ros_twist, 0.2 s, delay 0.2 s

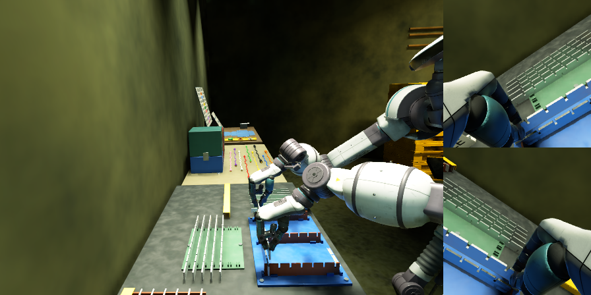R 766 -31 92, 13 0 -99, 99 0 13, 0, tips 21 50 152, 25 67 154, 9 54 80. L 766 293 92, 13 0 -99, -99 0 -13, 0, tips 22 -50 153, 25 -67 155, 9 -55 80. Base. Camera 869 1078 558, 3 -98 -20, -100 -3 -4

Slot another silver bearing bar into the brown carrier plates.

right_twist: {linear: {x: -0.013, y: 0.001, z: -0.034}, angular: {x: 0.00, y: 0.00, z: 0.00}}
right_gripper: {position: 0.000}
right_thumb: {thumb_x: 0.000, thumb_y: 0.000, thumb_z: 0.000}
right_index: {index_x: 0.000, index_y: 0.000, index_z: 0.000}
right_middle: {middle_x: 0.000, middle_y: 0.000, middle_z: 0.000}
left_twist: {linear: {x: -0.017, y: 0.000, z: -0.035}, angular: {x: 0.00, y: -0.01, z: 0.02}}
left_gripper: {position: 0.000}
left_thumb: {thumb_x: 0.000, thumb_y: 0.000, thumb_z: 0.000}
left_index: {index_x: 0.000, index_y: 0.000, index_z: 0.000}
left_middle: {middle_x: 0.000, middle_y: 0.000, middle_z: 0.000}
cmd_vel: {linear: {x: 0.000, y: 0.000}, angular: {z: 0.00}}
